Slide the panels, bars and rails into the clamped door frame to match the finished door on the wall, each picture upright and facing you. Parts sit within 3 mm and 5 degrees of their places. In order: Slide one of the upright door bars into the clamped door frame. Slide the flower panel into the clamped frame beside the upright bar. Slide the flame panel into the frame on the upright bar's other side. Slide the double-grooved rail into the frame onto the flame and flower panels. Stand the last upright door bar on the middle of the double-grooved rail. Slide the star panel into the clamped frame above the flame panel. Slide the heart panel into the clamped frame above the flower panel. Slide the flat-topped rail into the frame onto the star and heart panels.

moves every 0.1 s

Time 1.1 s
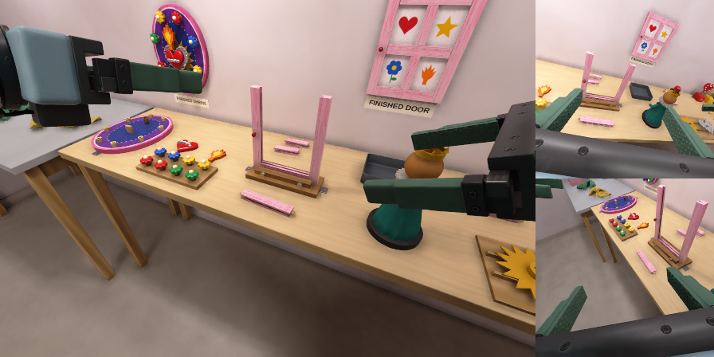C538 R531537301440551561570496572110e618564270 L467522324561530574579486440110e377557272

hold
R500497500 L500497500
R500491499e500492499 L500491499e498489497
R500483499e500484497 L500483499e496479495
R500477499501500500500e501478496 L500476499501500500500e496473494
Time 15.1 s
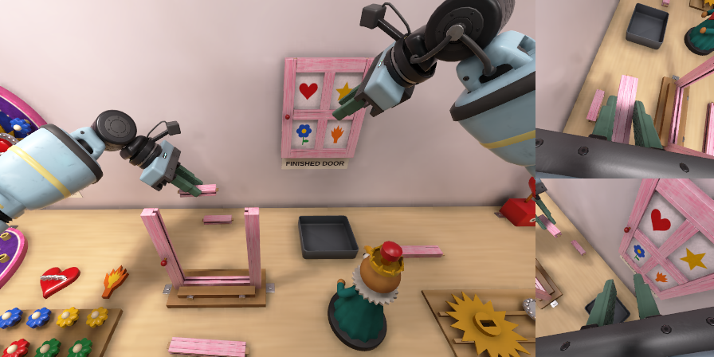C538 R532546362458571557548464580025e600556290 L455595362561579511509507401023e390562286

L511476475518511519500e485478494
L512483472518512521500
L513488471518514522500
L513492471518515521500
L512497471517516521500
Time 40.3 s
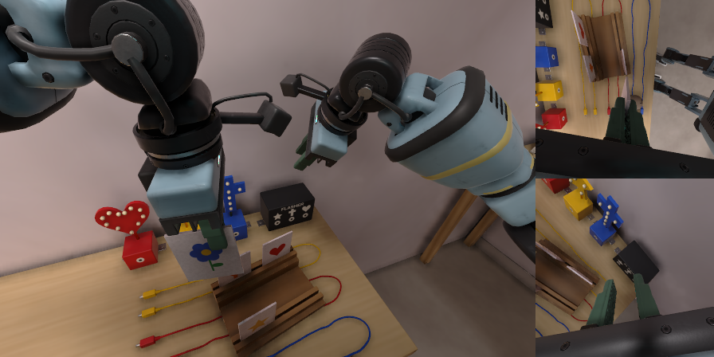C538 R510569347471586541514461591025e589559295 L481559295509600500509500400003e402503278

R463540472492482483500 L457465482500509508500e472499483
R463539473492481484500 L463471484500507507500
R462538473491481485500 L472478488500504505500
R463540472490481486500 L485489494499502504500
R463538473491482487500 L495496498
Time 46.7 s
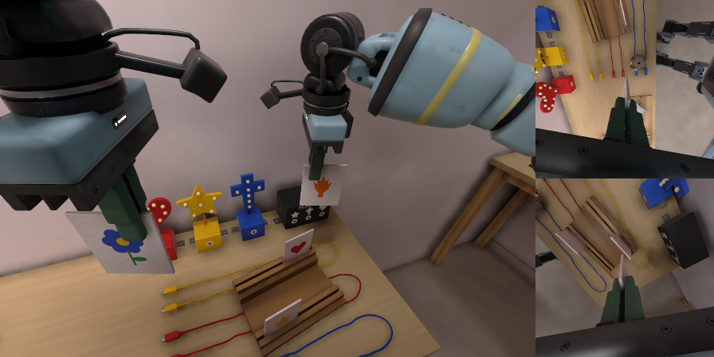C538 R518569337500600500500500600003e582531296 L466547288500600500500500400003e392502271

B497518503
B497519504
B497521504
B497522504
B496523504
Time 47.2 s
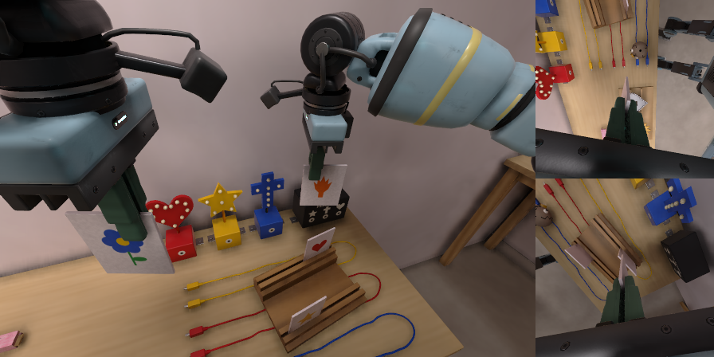C538 R518569337500600500500500600003e583531296 L466547288500600500500500400003e393502271

B496524505
B496525505
B496527505
B496528505
B496529505
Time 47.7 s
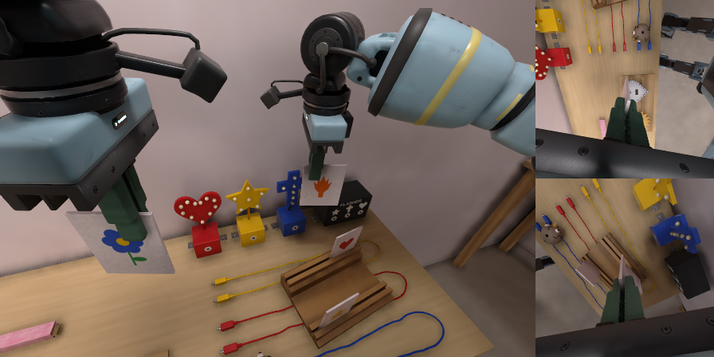C538 R518569337500600500500500600003e583531296 L466547288500600500500500400003e393502271

B496530505
B495531505
B495531506
B495532506
B495533506
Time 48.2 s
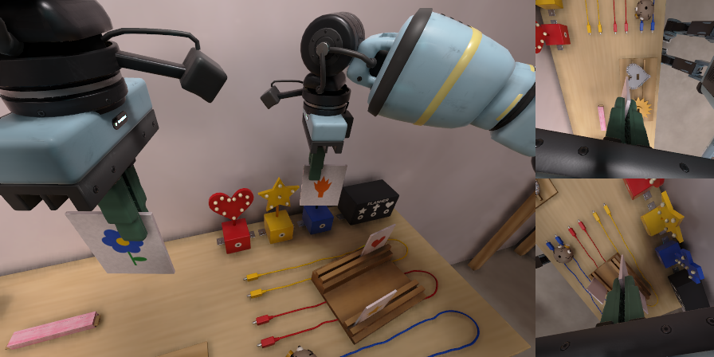C538 R518569337500600500500500600003e583531296 L466547288500600500500500400003e393502271

B495534506
B495535507
B495536507
B494537507
B494537506
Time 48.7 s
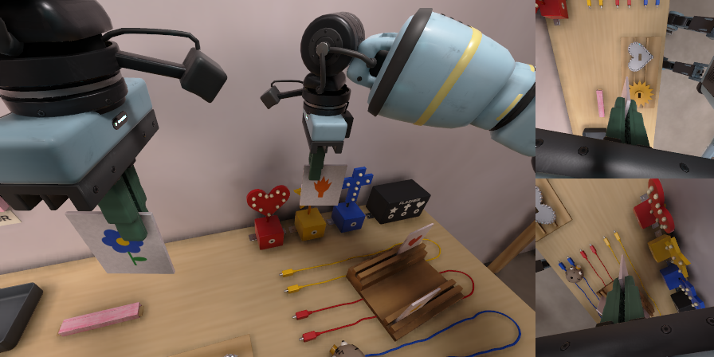C538 R518569337500600500500500600003e584531296 L466547288500600500500500400003e394502271

B494537506
B494538507
B494539508
B494539507
B494539507
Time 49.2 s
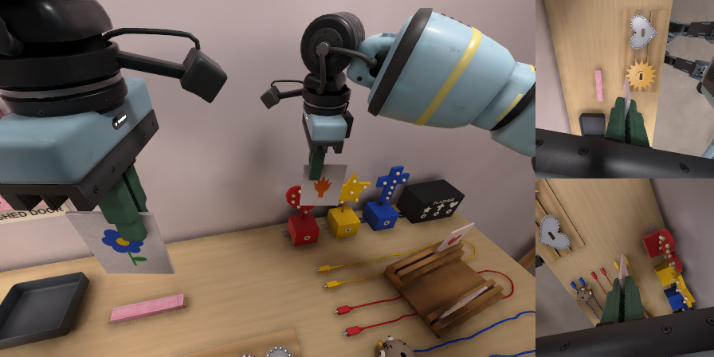C538 R518569337500600500500500600003e582531296 L466547288500600500500500400003e392502271

B494540507
B494541508
B494541508
B494541507
B494541507
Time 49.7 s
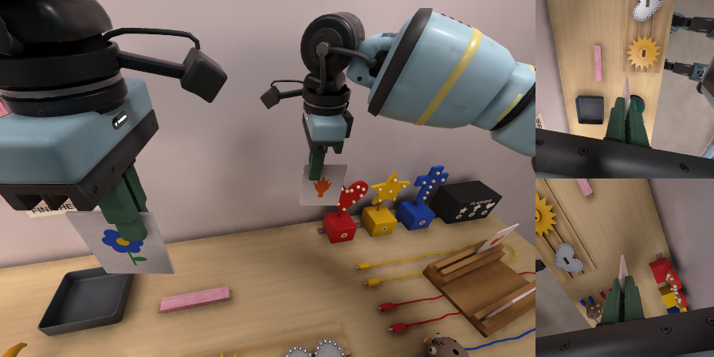C538 R518569337500600500500500600003e584531296 L466547288500600500500500400003e394502271

B494541507
B494540508
B493540508
B493541508
B494541507
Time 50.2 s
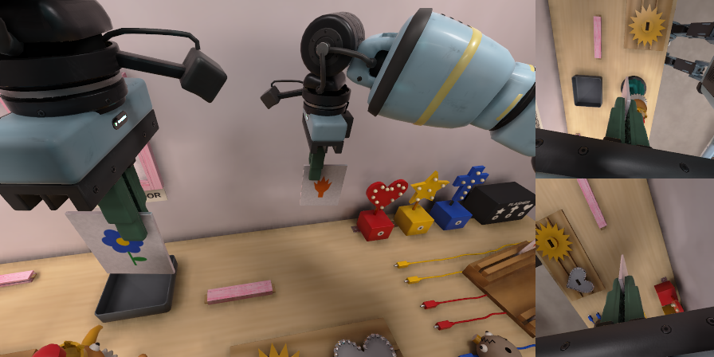C538 R518569337500600500500500600003e584531296 L466547288500600500500500400003e394502271

B494541507
B494540507
B494540507
B494540507
B494540508
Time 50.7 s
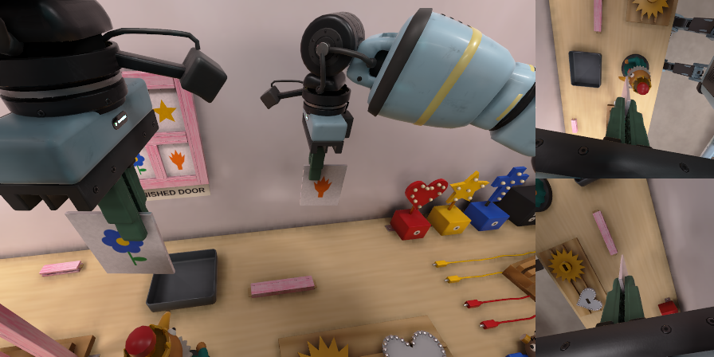C538 R518569337500600500500500600003e584531296 L466547288500600500500500400003e394502271

B494539508
B494538507
B494538507
B494538507
B494537506
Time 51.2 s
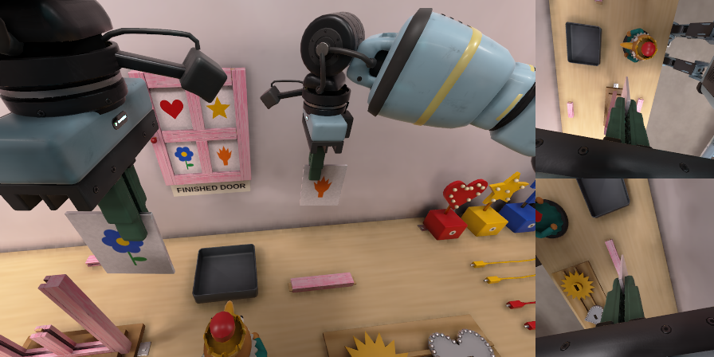C538 R518569337500600500500500600003e584531296 L466547288500600500500500400003e394502271

B495536506
B495535507
B495535507
B495534506
B495533506
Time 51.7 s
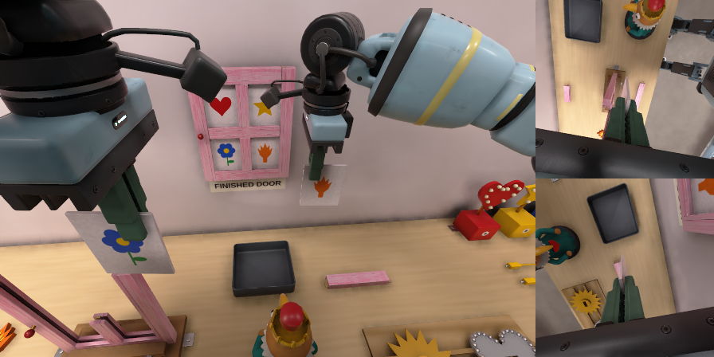C538 R518569337500600500500500600003e584531296 L466547288500600500500500400003e394502271

B495533506
B495532506
B495531505
B495529505
B496528505
